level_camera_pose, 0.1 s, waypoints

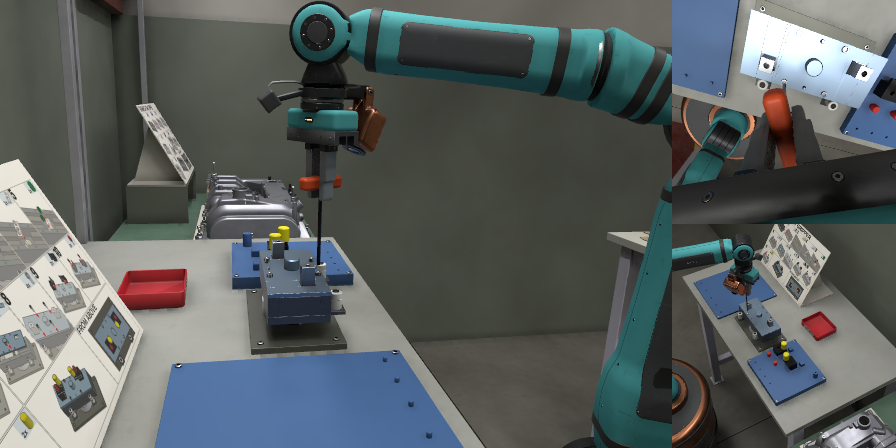R -19 139 798, 0 100 0, -66 0 75, 17. Camera 1241, 1 23 97, 100 -3 0
R495535449500600500434500575017

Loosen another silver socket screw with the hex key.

R495538449500600500433500574000
